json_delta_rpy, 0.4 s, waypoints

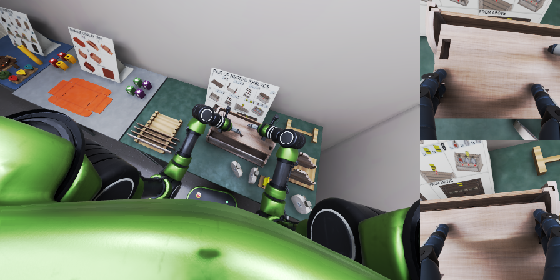R 514 -185 189, 51 -4 -86, -22 -97 -9, 126, tips 0 -72 146, 12 71 147, -12 74 146. L 495 4 189, 42 -19 -89, -28 -96 7, 126, tips 0 72 146, 12 -71 147, -12 -73 146. Base. Camera 93 12 861, 41 9 -91, 21 -98 0

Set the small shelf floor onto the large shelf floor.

{"right": {"position": {"x": 7.3, "y": -3.0, "z": -67.2}, "rotation": {"roll": -0.7, "pitch": 0.0, "yaw": 0.1}, "thumb": {"thumb_x": 0.0, "thumb_y": -0.2, "thumb_z": -0.1}, "index": {"index_x": 0.0, "index_y": -0.4, "index_z": -0.1}, "middle": {"middle_x": 0.0, "middle_y": 14.4, "middle_z": -6.9}}, "left": {"position": {"x": 8.2, "y": 0.0, "z": -67.2}, "rotation": {"roll": 0.5, "pitch": -0.2, "yaw": 0.3}, "thumb": {"thumb_x": 0.0, "thumb_y": -0.4, "thumb_z": 0.2}, "index": {"index_x": 0.0, "index_y": 0.9, "index_z": 0.0}, "middle": {"middle_x": 0.0, "middle_y": -18.7, "middle_z": -9.0}}, "base": {"forward": -0.2, "left": -0.2, "turn_left": 0.0}}
